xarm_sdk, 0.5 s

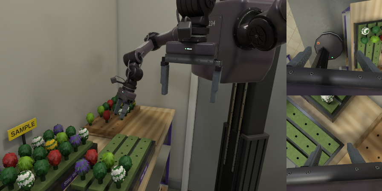R 426 -232 186, 38 9 -92, 24 -97 0, 62. L 332 258 417, 0 0 -100, 72 -70 0, 110. Base. Camera 566 690 546, -26 -93 -28, -96 26 2
right.set_servo_cartesian([426.3, -232.2, 186.4, 180.0, -23.0, 13.7])
right.set_gripper_position(482)
left.set_servo_cartesian([331.7, 258.4, 416.9, 180.0, 0.0, 45.9])
left.set_gripper_position(850)
base.move(0.0, 0.0, 0.0)

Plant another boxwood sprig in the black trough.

right.set_servo_cartesian([415.6, -354.8, 177.7, 179.8, -23.0, 13.7])
left.set_servo_cartesian([331.7, 258.1, 417.0, 180.0, -0.1, 45.9])
base.move(-0.1, 0.0, 0.0)
